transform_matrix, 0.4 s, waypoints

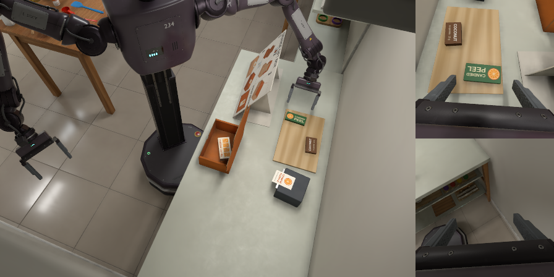R 301 -517 1066, 57 22 -79, 31 -95 -5, 110. L 345 583 886, 42 -46 -78, -74 -68 0, 110. Base. Camera 949 -187 1996, -47 21 -86, 42 91 -1
right matrix: 0.764 0.305 0.569 0.301 0.215 -0.951 0.222 -0.517 0.609 -0.047 -0.792 1.066; gripper: 0.110
left matrix: 0.533 -0.735 0.418 0.345 -0.575 -0.678 -0.458 0.583 0.621 0.004 -0.784 0.886; gripper: 0.110
base: 0.000 0.000 0.000

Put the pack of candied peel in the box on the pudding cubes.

right matrix: 0.763 0.305 0.570 0.301 0.214 -0.951 0.222 -0.518 0.610 -0.047 -0.791 1.066
left matrix: 0.530 -0.741 0.412 0.373 -0.582 -0.672 -0.458 0.561 0.616 0.003 -0.788 0.841
